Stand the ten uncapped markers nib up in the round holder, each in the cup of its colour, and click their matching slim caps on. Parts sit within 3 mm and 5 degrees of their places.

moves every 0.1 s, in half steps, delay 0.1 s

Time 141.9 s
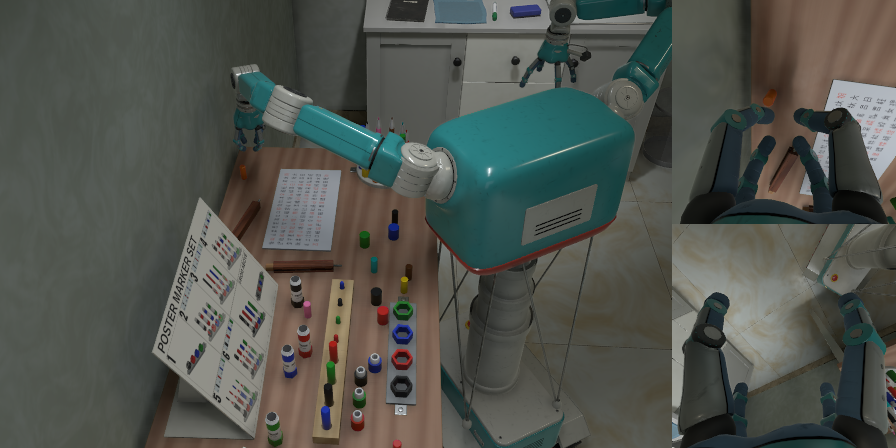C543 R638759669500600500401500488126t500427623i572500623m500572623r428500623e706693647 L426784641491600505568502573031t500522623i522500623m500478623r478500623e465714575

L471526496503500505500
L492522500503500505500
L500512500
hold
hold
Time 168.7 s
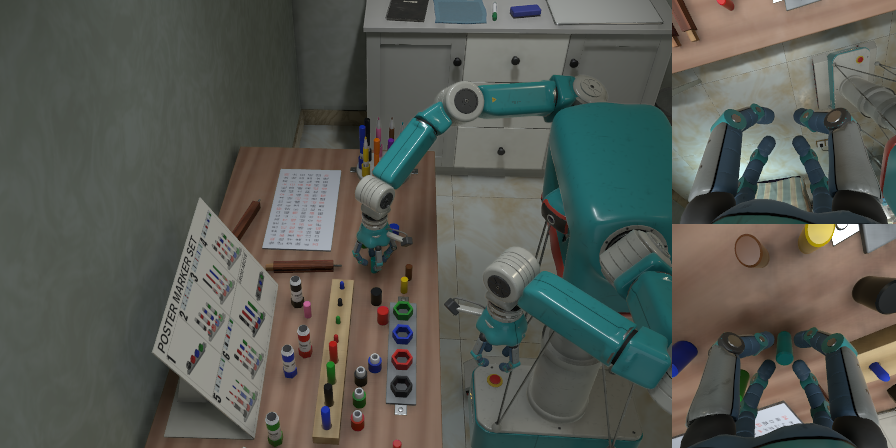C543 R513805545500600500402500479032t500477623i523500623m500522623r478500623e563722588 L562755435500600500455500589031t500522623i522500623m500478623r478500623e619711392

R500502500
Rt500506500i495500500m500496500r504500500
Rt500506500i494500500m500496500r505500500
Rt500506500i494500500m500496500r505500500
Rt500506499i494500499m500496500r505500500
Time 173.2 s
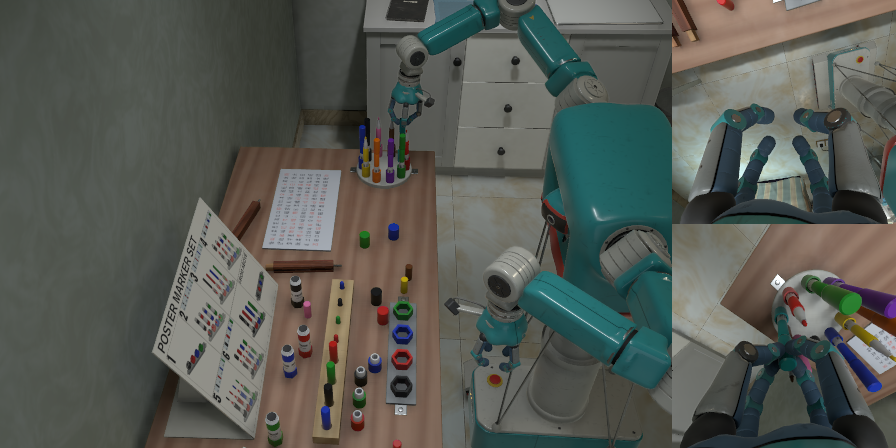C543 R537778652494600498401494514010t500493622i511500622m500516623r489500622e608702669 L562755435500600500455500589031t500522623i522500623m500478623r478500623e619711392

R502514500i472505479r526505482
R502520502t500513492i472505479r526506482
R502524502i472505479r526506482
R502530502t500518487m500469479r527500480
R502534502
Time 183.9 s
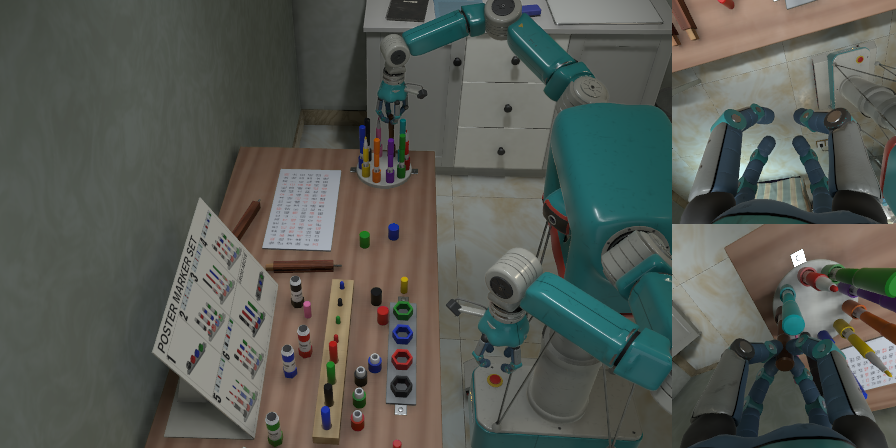C543 R529779658498600500404498470010t500489622i512500621m500512622r488500622e599707666 L563755435500600500455500589031t500522623i522500623m500478623r478500623e620711391

R505522503t500510494i485500491m500484491r516500491
R505510503t500499500i499500500m500499500r501500500
R503502504t500499500i501500500m500501500r499500500
R503490504t500498500i502500500m500502500r498500500
R502474502t500497500i503500500m500503500r497500500
R501462496t500492500i507500500m500507500r493500500
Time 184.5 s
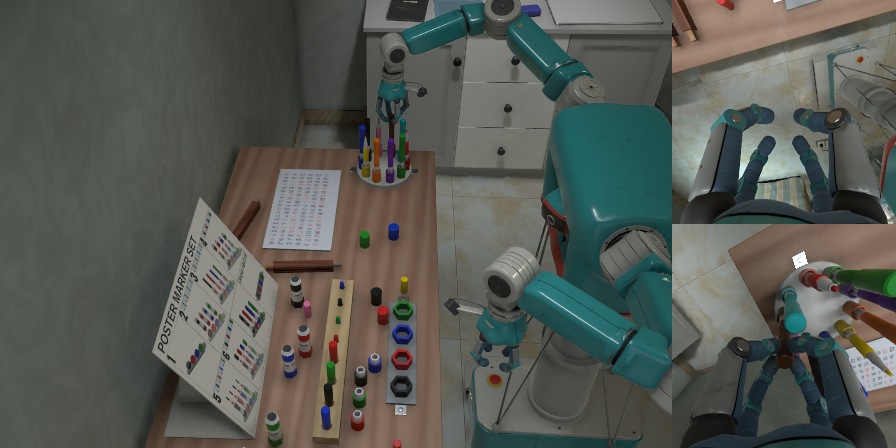C543 R529778659500600500404500470016t500486622i515500622m500515623r486500622e599707666 L562755435500600500455500589031t500522623i522500623m500478623r478500623e619711392

R502460471498496502500i507500500m500507500r493500500
R503466442496494503500t500494501i506500501
R500476410495492503500r496500501
R499484386495492503500e483478479
R502490377495492503500e476476472
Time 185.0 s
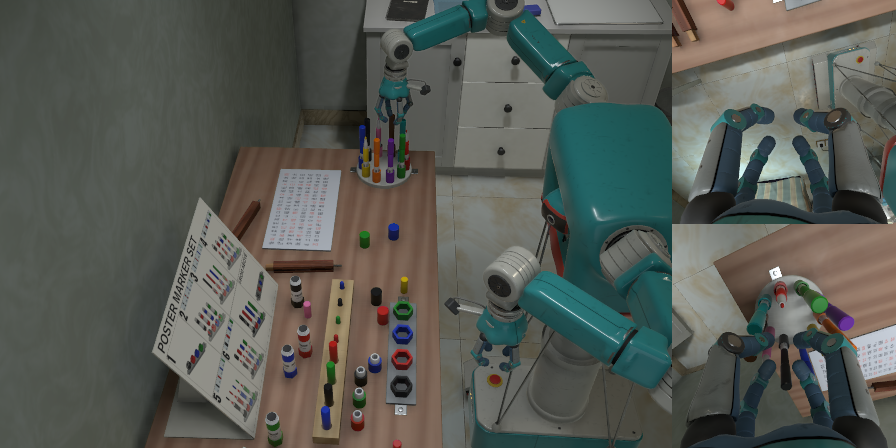C543 R529770644498600497406497466031t500478623i522500623m500522623r478500623e600704665 L562755435500600500455500589031t500522623i522500623m500478623r478500623e619711392

R503490375495492505500
R503492375495492505500
R501494375495492503500
R501498375495492503500e455486450
R501502375495492503500e456486446
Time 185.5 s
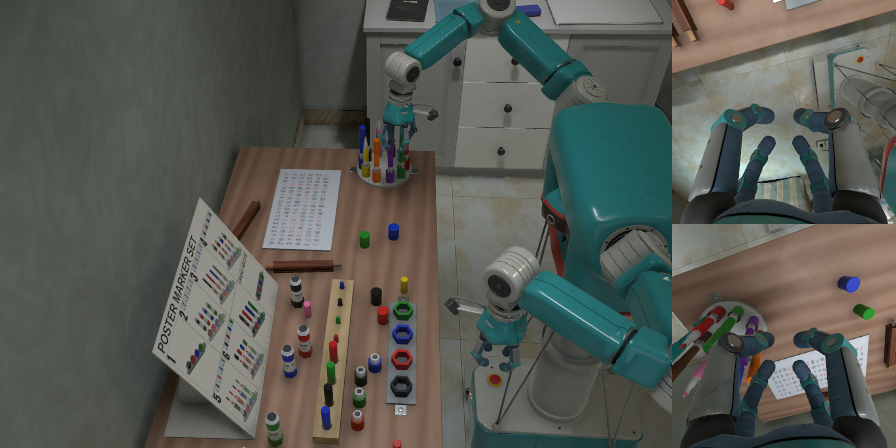C543 R529769606494599492409491459031t500478623i522500623m500522623r477500623e589698653 L562755435500600500455500589031t500522623i522500623m500478623r478500623e619711392

R502508377495492505500e453492440
R502512377495492505500e452496436
R502514377495492503500e453500430
R502518377495494503500e451506422
R502524379495494505500e455510421
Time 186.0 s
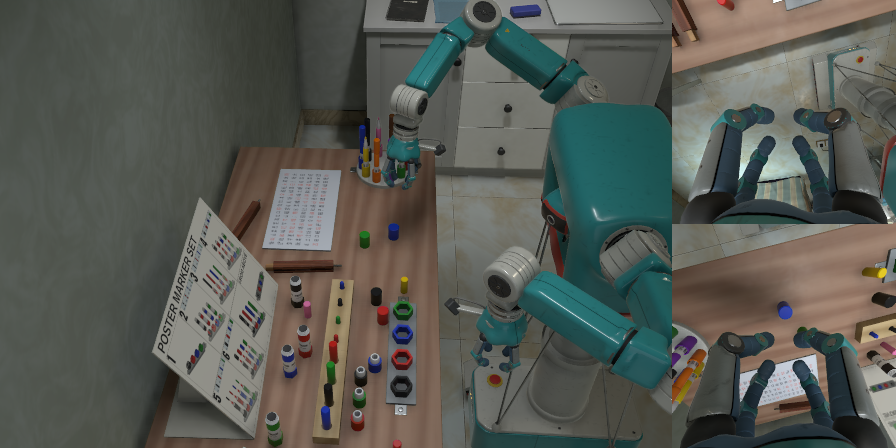C543 R530772576492599488412487453032t500478623i522500623m500522623r477500623e579697639 L562755435500600500455500589031t500522623i522500623m500478623r478500623e619711392

R500528380495492505500e459514417
R500530382493492504500e462520414
R502530381493492504500
R503530385495492505500
R501532394495492505500
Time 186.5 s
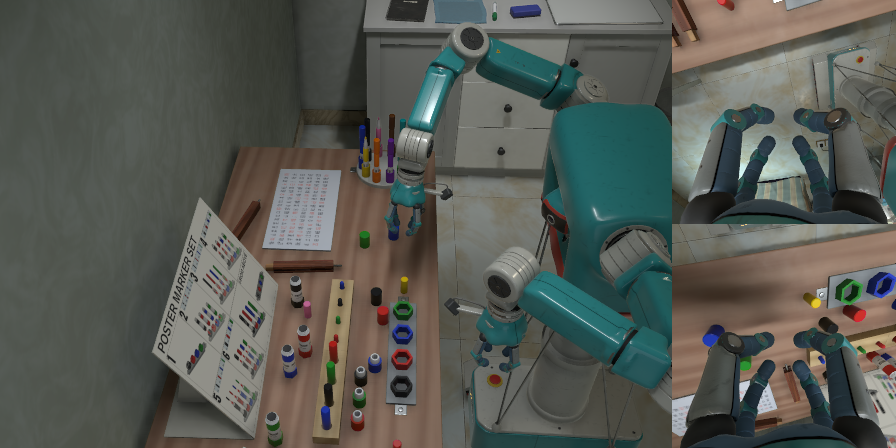C543 R530781540489598482417481448032t500478623i522500623m500522623r477500623e566703610 L562755435500600500455500589031t500522623i522500623m500478623r478500623e620711392

R502532418495492505500e486530433
R501534445495492505500e493522455
R501530473495492505500
R503524493495492503500
R502514502
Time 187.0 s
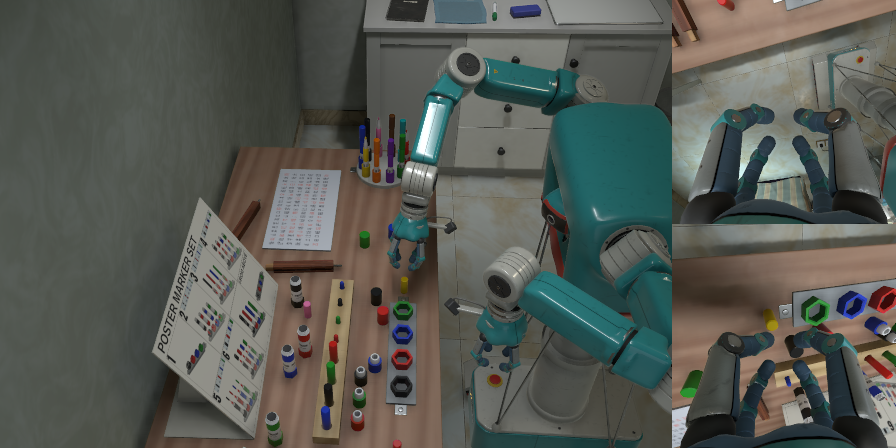C543 R530790527488596476422476443032t500478623i522500623m500522623r477500623e564710600 L562755435500600500455500589031t500522623i522500623m500478623r478500623e620711392

hold
hold
hold
R502512502
R502528502
R502542502
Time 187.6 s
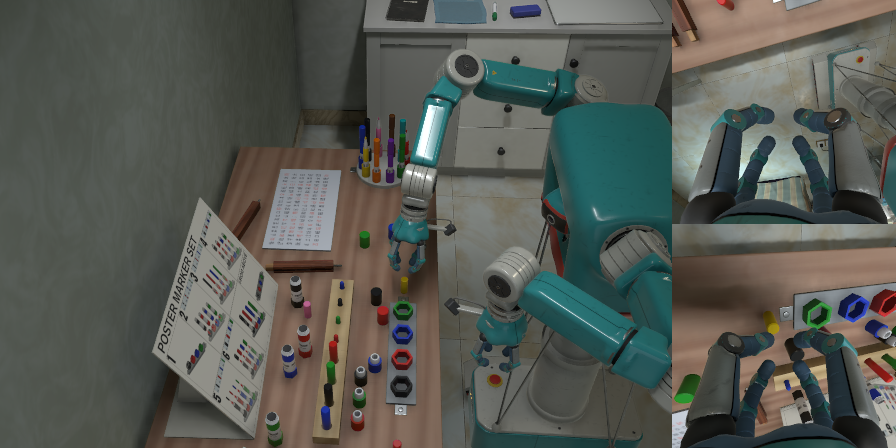C543 R530792527487596476422475442032t500478623i522500623m500522623r477500623e563711600 L562755435500600500455500589031t500522623i522500623m500478623r478500623e620711392

R500544500500500502500
R502540500
R502534500
R500526500
R500518500
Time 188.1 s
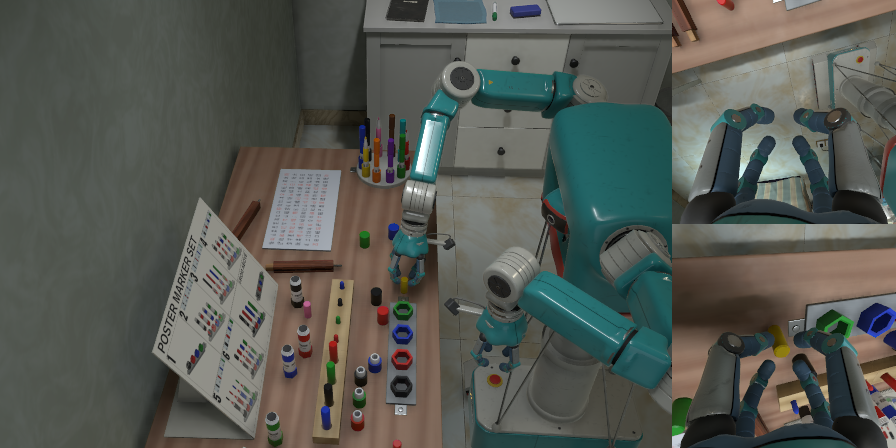C543 R530804527487596476422475442032t500478623i522500623m500522623r477500623e562718599 L562755435500600500455500589031t500522623i522500623m500478623r478500623e620711392

hold
R502500502
hold
hold
R502500500t500504500i496500500m500497500r504500500
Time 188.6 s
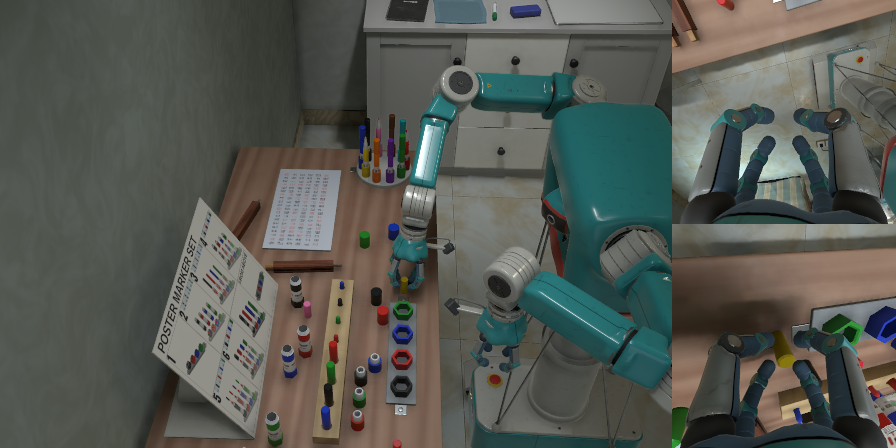C543 R530806527487596476422475442032t500478623i522500623m500522623r477500623e562719599 L562755435500600500455500589031t500522623i522500623m500478623r478500623e620711392

R502502500t500505500i495500500m500496500r505500500e501498494
Rt500505500i495500500r505500500
Rt500505500i495500500m500496501r505500500
R500496500t500505500i495500500m500496501r505500500
Rt500505500i495500500m500495500r506500500
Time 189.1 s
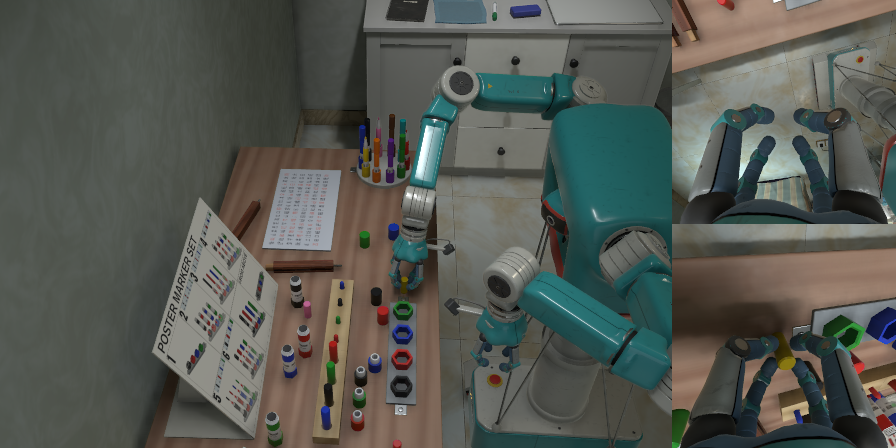C543 R530807527487596476422475442019t500485623i516500623m500518624r484500623e562719598 L562755435500600500455500589031t500522623i522500623m500478623r478500623e619711392

R502496500t500505500i495500500m500494500r506500500
R502492500i495500500m500494500r504500500
R502478500t500508495i488500493m500488493r512500493
R500460502t500516490i477500485m500476485r524500484
R497444515500494500500t500521484i470500476m500469476r531500475
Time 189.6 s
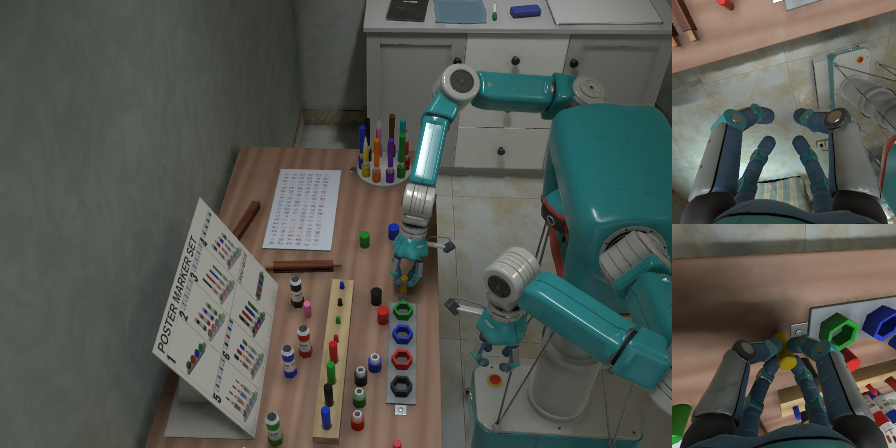C543 R530802527487596476422475442012t500489623i512500623m500514623r487500623e562717599 L562755435500600500455500589031t500522623i522500623m500478623r478500623e619711392

R495436536502488500500t500520486i471500478m500470478r530500477
R489438568504486499500e509470565
R484446593504484499500t500517489e515470583
R481454606502484498500e518480590
R482458610502486498500e522488589
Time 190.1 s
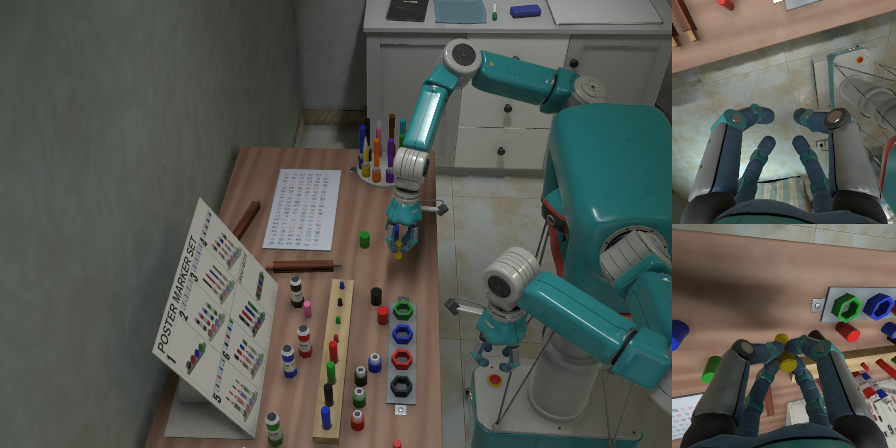C543 R527789544490597476430476433011t500490621i512500622m500514623r488500622e564710612 L562755435500600500455500589031t500522623i522500623m500478623r478500623e619711392

R482460610504486499500e525492583
R480458610504486499500e528496578
R482462612504486499500e531496571
R482464612504484499500e531498563
R480464612504484499500e532498557
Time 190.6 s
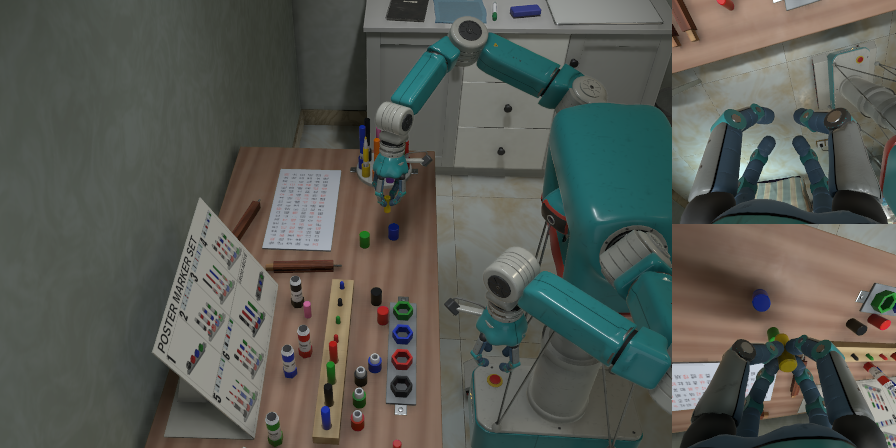C543 R521779574494597478439479424011t500490622i512500622m500514623r488500622e572708635 L562755435500600500455500589031t500522623i522500623m500478623r478500623e619711392

R480466612504486499500
R480470612504486499500
R480472612504484499500
R480472612504484499500e520504529
R480474612504486499500i472501479m500469477r529501479e517502521
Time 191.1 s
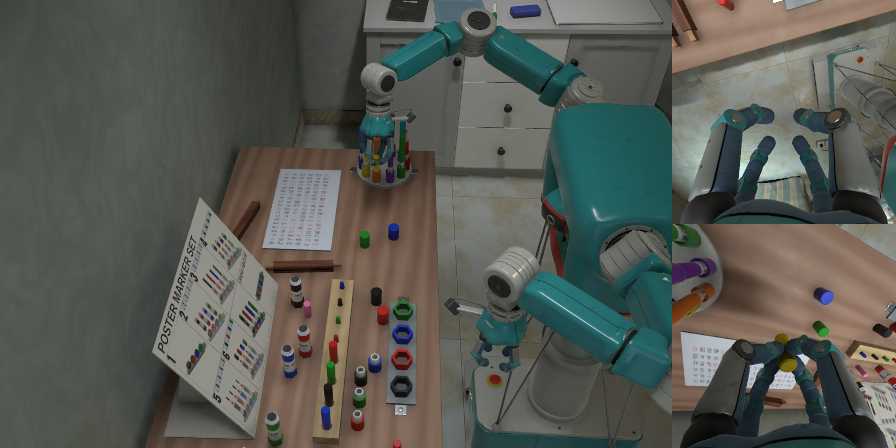C543 R515770608498598480452482414010t500491622i512500622m500514623r488500622e580709650 L562755435500600500455500589031t500522623i522500623m500478623r478500623e619711392

R480474612504486499500e511506516
R481478608504484499500t500516490i472501479r528501479e504510509
R484480591504484499500i472501479m500469476r528501479e498508500
R490486569504486499500i472501479r528501479
R494496540504486501500i472502479r528502479
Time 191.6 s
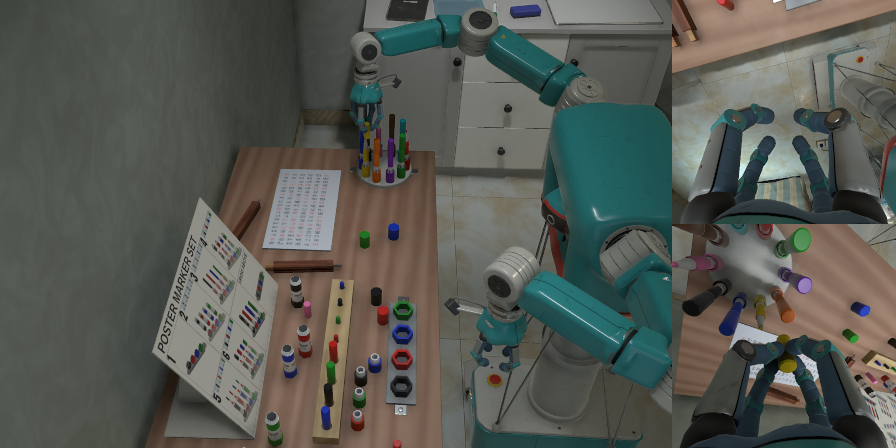C543 R510766632501598483462485409010t500491621i511500622m500515623r489500622e582710652 L562755435500600500455500589031t500522623i522500623m500478623r478500623e620711391

R497506517504486501500i472502479r528502479
R499506504502490500500i472502479r528502479
Ri472502479r528502479
R502498500i472502479r528502479
Ri472502479r528502479
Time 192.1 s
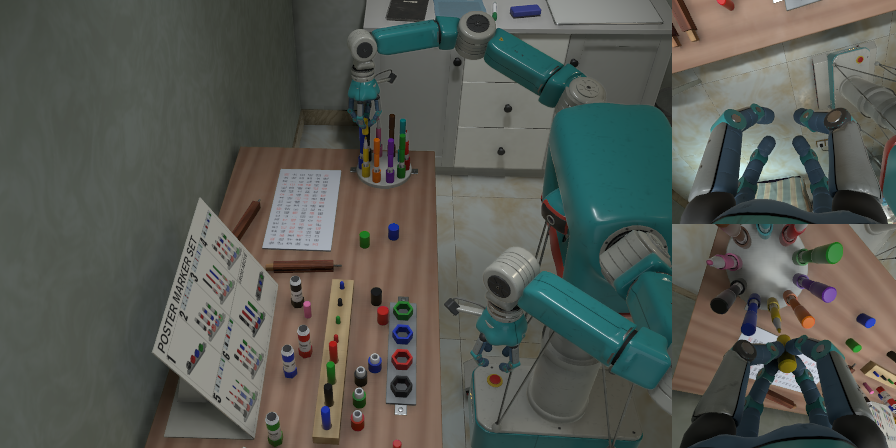C543 R510767636503599485470486406010t500491621i511500622m500515623r489500622e580712652 L562755435500600500455500589031t500522623i522500623m500478623r478500623e619711392

R502498500502500502500t500515490i472502479m500468476r528502479
R502508502507500503500i472503479r528503479
R505520503511500504500i472503479r528503479
R505530503i472503479r528503479
R502534502502500502500i472503479r528503479
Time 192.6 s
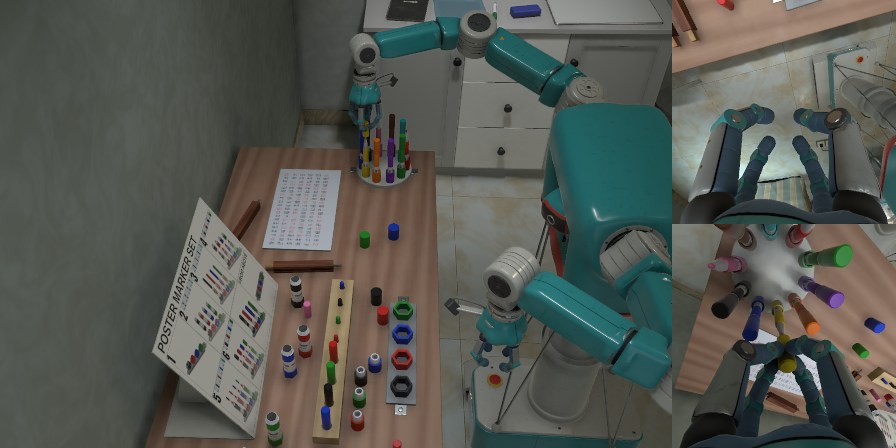C543 R510770637501599490471491405010t500491621i511500622m500515623r489500622e581712652 L562755435500600500455500589031t500522623i522500623m500478623r478500623e619711392

R500536500i472503479m500468475r528503479
R500532500i472503479r528503479
R502524500i472503479r528503479
R502516500i472503479r528503479
R502512500i472503479r528503479
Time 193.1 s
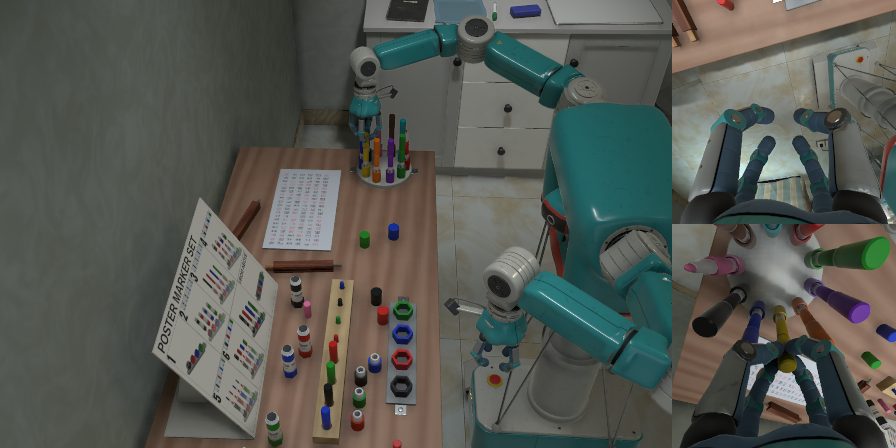C543 R510779637501600490471491405010t500491621i511500622m500515623r489500622e581716654 L562755435500600500455500589031t500522623i522500623m500478623r478500623e619711392

R502512500i472504479r528504479
R502518500i472504479r528504479
R500524502t500514491i472504479r528504480e500504498
R502530502i472504480r527504480
R502534502t500517488m500470478r528500479
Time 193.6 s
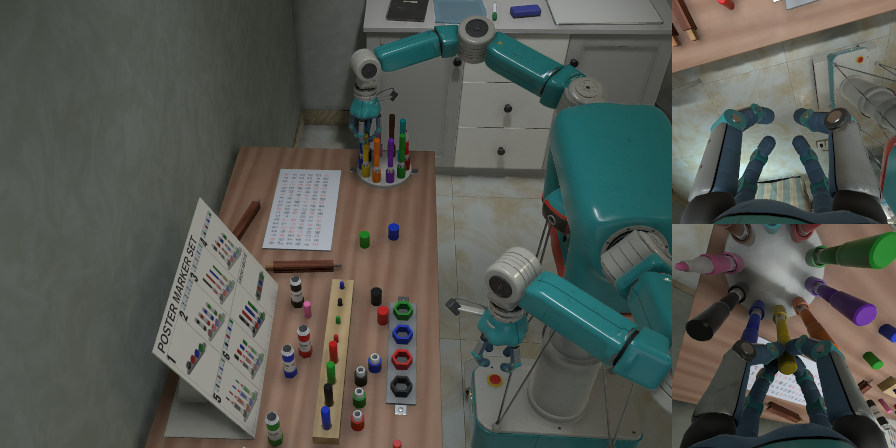C543 R510780637499599490471490405010t500491621i511500622m500515623r489500622e581716654 L563755435500600500455500589031t500522623i522500623m500478623r478500623e620711392

hold
hold
hold
R503522504t500508495i485500491m500483491r515500491 L481504498
R503510504t500500501i499500500m500499500r501500500 L463512491
R502500502t500499500i501500500m500501500r499500500 L443520483
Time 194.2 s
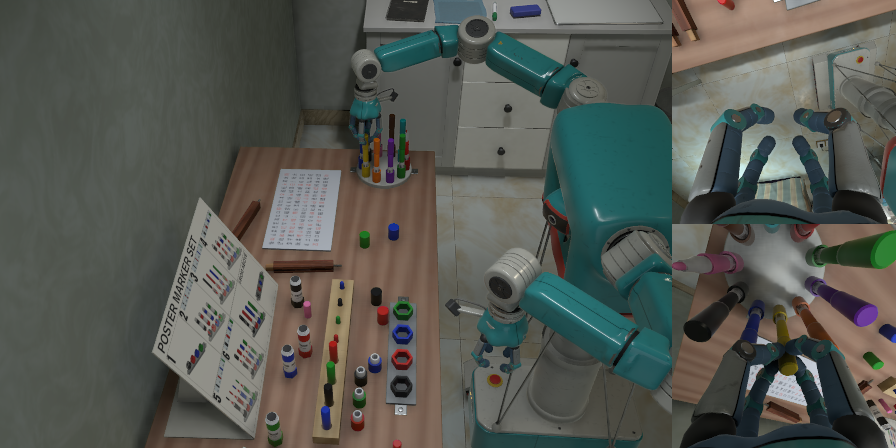C543 R510780637499599490471490405010t500492620i511500622m500516623r489500622e581717654 L562756435500600500455500589031t500522623i522500623m500478623r478500623e619710392

R502490500t500498500i502500500m500502500r498500500 L430528476
R502476500t500497500i503500500m500503500r497500500 L418538470
R506460499t500491500i507500500m500507500r493500500 L412546469
R525450493502500500500t500490501i508500501m500506500r492500501 L414552469
R549450488m500503500 L416556468500498502500e431488530
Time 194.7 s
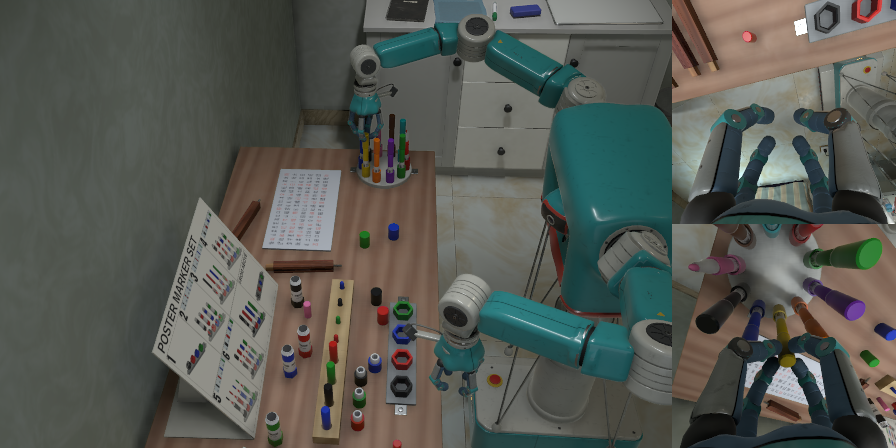C543 R510776637500600490471491405020t500486621i516500622m500520623r484500622e581715654 L542765428501600500455501589031t500522623i522500623m500478623r478500623e606705396

R574458481504500501500t500496501e557458537 L420560469e426494536
R591468475t500498501e566462542 L425564472
R596476472504498499500e567472539 L445564479
R596478472e564478534 L467558488
R599480474504500499500 L487542495
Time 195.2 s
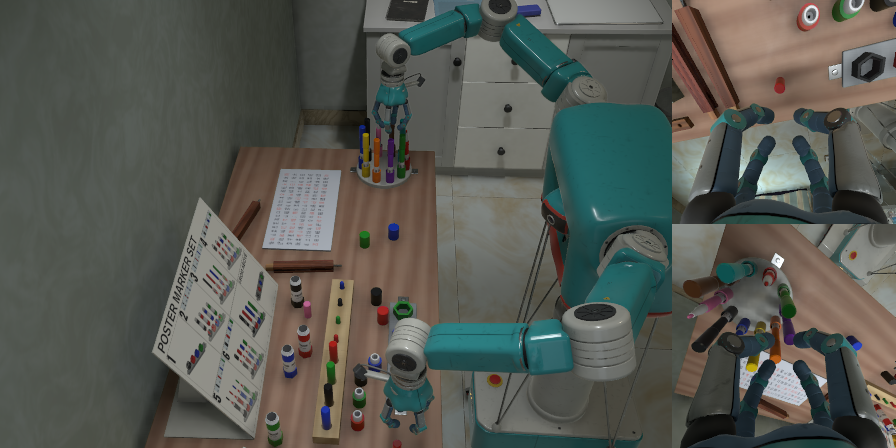C543 R530766632500600494471494404032t500478623i522500623m500523623r478500623e596705663 L521782420500600500454500589031t500522623i522500623m500478623r478500623e588705405

R601480473 L500526498
R598482472502498500500 L502512500
R594484473504498499500
R585486477
R571488479504500499500
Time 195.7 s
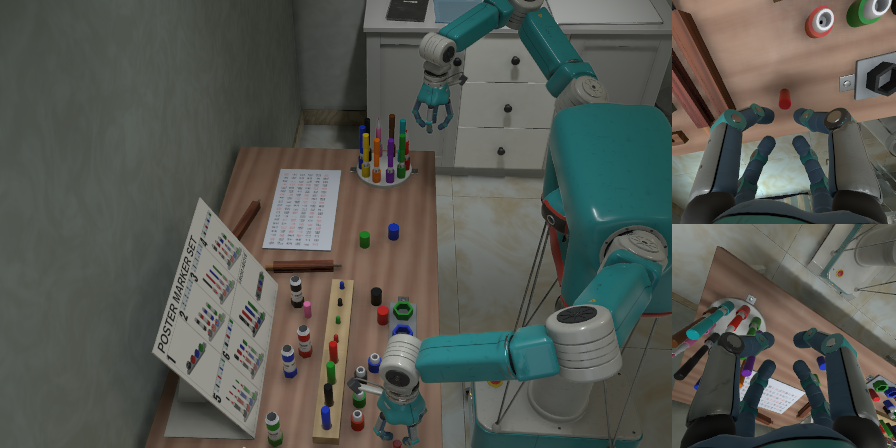C543 R556762624499600497472497404032t500478623i522500623m500523623r478500623e613702671 L519790420500600500454500589031t500522623i522500623m500478623r478500623e584707406

R552492485
R533496491502498498500
R515496495502498498500
hold
hold
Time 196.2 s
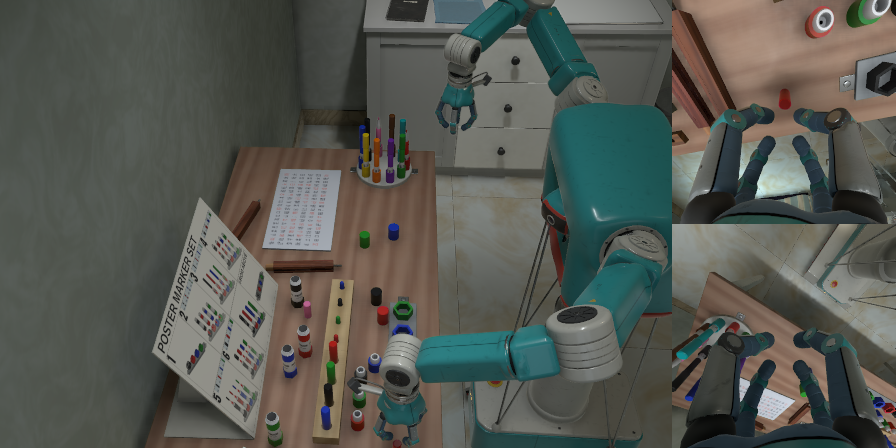C543 R568760621500600500472500404032t500478623i522500623m500523623r478500623e619702673 L519789420500600500454500589031t500522623i522500623m500478623r478500623e585707406

hold
L500512502
L500528502
L498538502
L496542503502500500500
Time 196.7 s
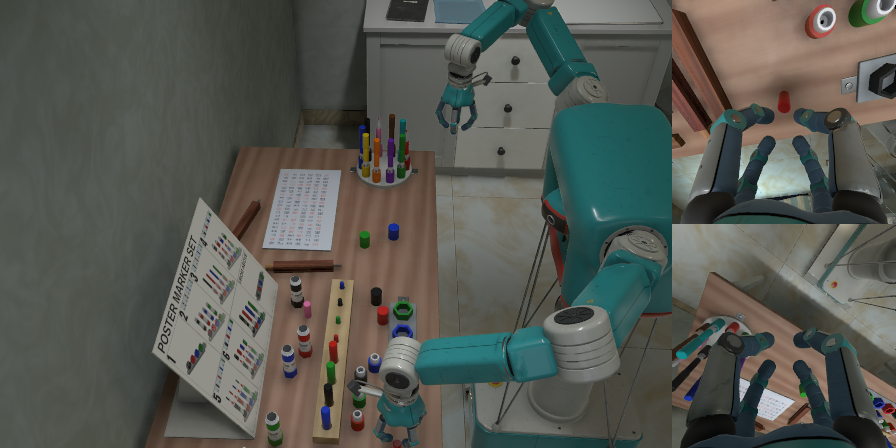C543 R568760621500600500473500404032t500478623i522500623m500523623r478500623e619702673 L519793420500600500454500589031t500522623i522500623m500478623r478500623e583708406

L498540502
L500534502
L502524500
L502516500
L502508500
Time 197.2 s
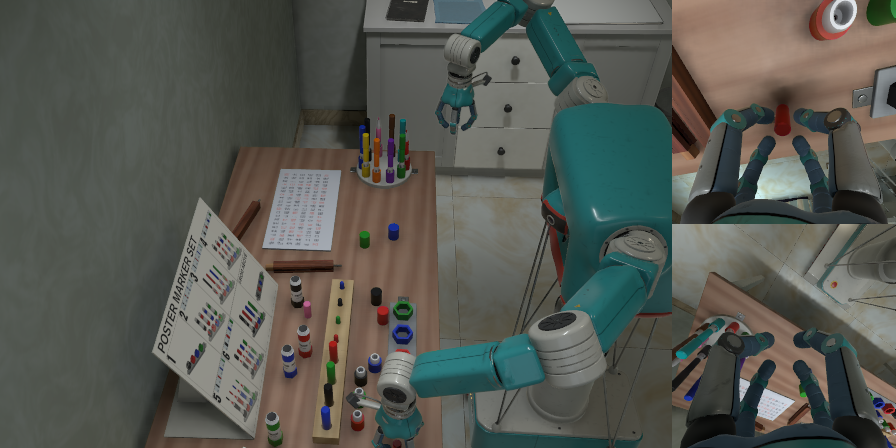C543 R568760621500600500473500404032t500478623i522500623m500523623r478500623e619702673 L518803420500600500454500589031t500522623i522500623m500478623r478500623e579713407

hold
hold
L502500500t500497500i496500500m500503500r504500500
L502502500t500496500m500504500r505500500
L502502500t500496500i495500500r505500500
Lt500496500i495500500m500504500r506500500
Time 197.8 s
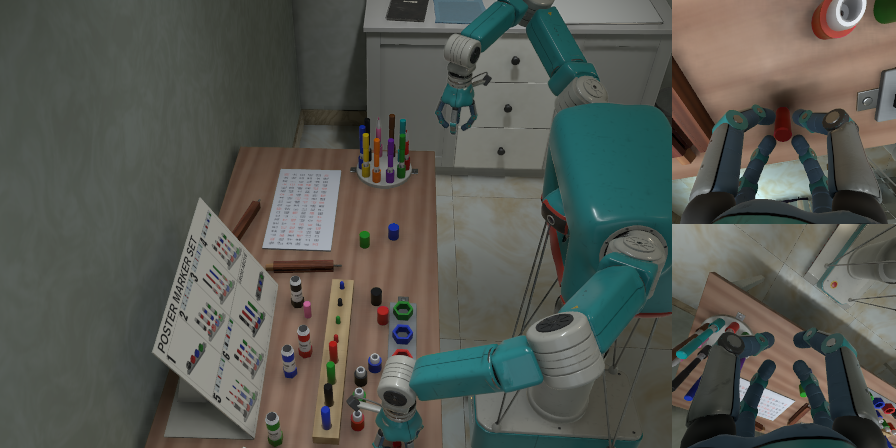C543 R568760621500600500473500404032t500478623i522500623m500523623r478500623e619702673 L518805420500600500454500589025t500519623i519500623m500480623r481500623e579714407

Lt500496500i495500500m500504500r506500499
Lt500496500i495500500m500504500r506500499
L500496500t500496500i495500500m500504500r505500500
L500490500t500496500i499500500m500504500r499500500
L502476500t500501500i500500499m500505500r500500499
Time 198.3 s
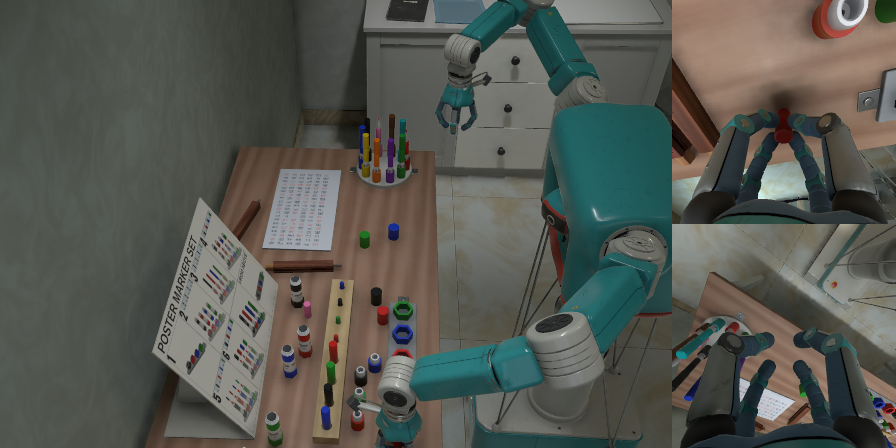C543 R568760621500600500473500404032t500478623i522500623m500523623r478500623e619702673 L518805420500600500454500589015t500514623i515500624m500485623r486500624e579713407

L502460502t500499500i497500499m500501500r503500499
L502440510t500491495i485500492m500512493r516500492
L503426524t500482489i474500484m500522485r526500484
L506422550t500478485i468500477m500528478r531500477
L508426572t500479486i469500478m500527480r530500478
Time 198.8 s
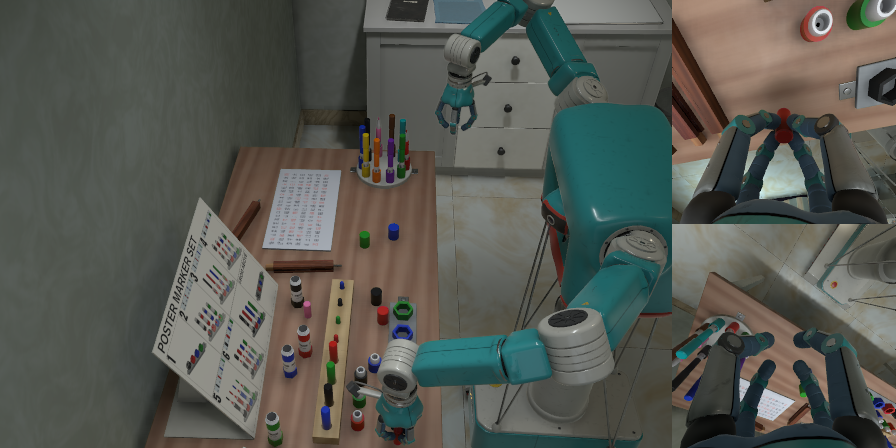C543 R568760621500600500473500404032t500478623i522500623m500523623r478500623e619702673 L519791424500600501454499589011t500513622i513500623m500488622r488500623e583707406

L509432584m500526481
L510436588
L510438588e486466529
L510440590e483462536
R502498502 L511446594
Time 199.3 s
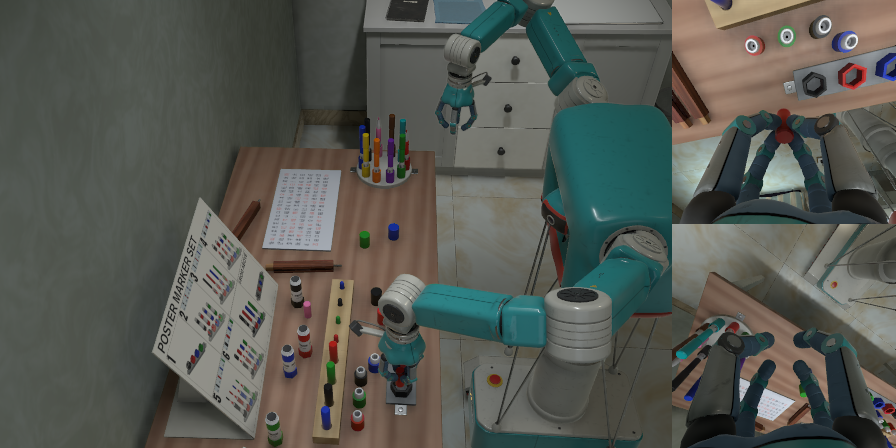C543 R568760621500600500473500404032t500478623i522500623m500523623r478500623e619702673 L521773447500600500454500589010t500513622i513500623m500489621r488500623e581698413

L511450596
L511452596
L511456596500500500500
L509464584
L508472568t500479486i470501479m500525482r530501478
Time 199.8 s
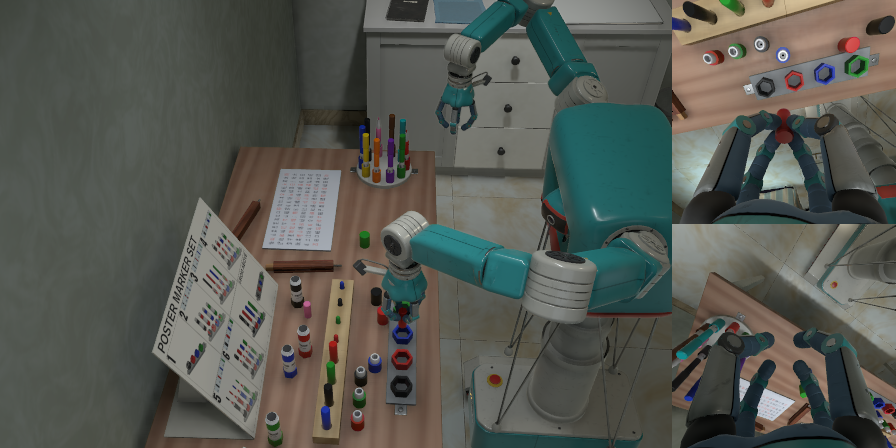C543 R568760621500600500473500404032t500478623i522500623m500523623r478500623e619702673 L524761473500600500454500589010t500513622i513500623m500489621r488500623e574691425

L506478548i470501479r530501478e490482533
L506486529i470501479r530501478
L503492514i470501478r530501478
Li470502478r529502478
Li470502478r529502478
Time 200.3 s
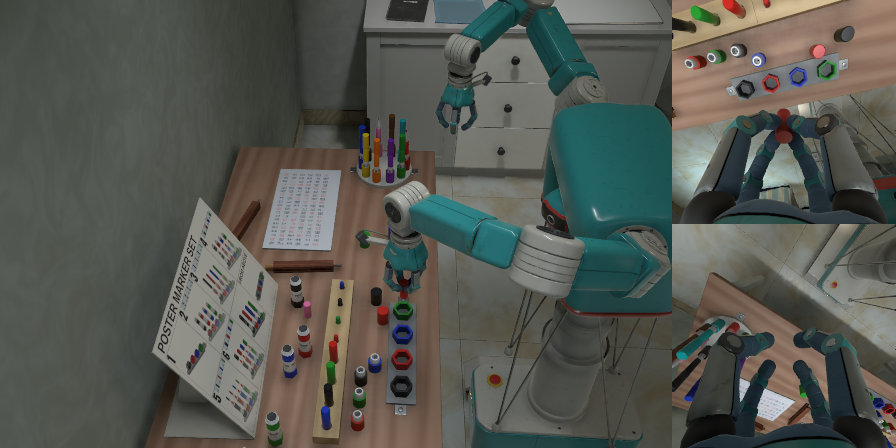C543 R568760621500600500473500404032t500478623i522500623m500523623r478500623e619702673 L525758483500600500454500589010t500513622i513500623m500489621r488500623e573689430

Li470502478r529502478
Li470502478r529502478 B500500499
Li470502478r529502478 B500500493
Li470502478r529502478 B500500480
Li470502478r529502478 B500500464
Lt500478485i470502478r529502478 B500499451
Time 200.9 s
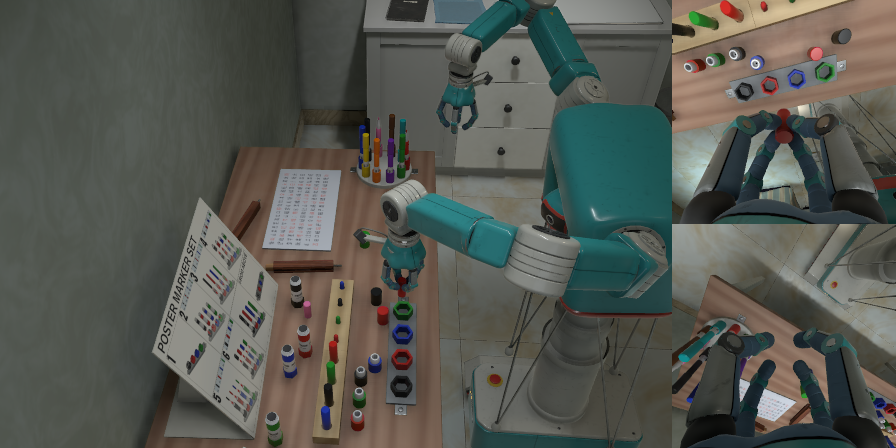C543 R570760623500600500470500404032t500478623i522500623m500523623r478500623e622702673 L523758485500600501456500590010t500513622i513500623m500489621r488500623e570689431

R502498502 L500498502i470502478r529502478 B500497442
L498500502i470502478r529502478 B500496433
Li470503478r529503478 B500494429
L500496502i470503478r529503478 B500492428
R500498500500502500500 Li470503478r529503478 B500489431
